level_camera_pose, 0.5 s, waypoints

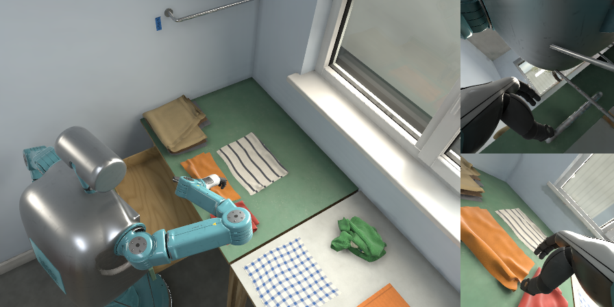R -26 1316 853, 15 98 12, 76 -19 63, 59, tips 15 10 124, 21 83 125, 4 84 125. L -517 1469 836, 86 45 25, -43 89 -12, 58, tips 15 -10 125, 22 -83 126, 4 -83 126. Base. Camera 2218, 3 78 62, 100 -3 0
R493829463515598512576481563059t500500500i500500500m500500500 L371867459586545525457589488058t500500500i500500500m500500500 B500500500

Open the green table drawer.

R496829467509599514555484582059 L379854463580558517443581488058m500499500 B501500500
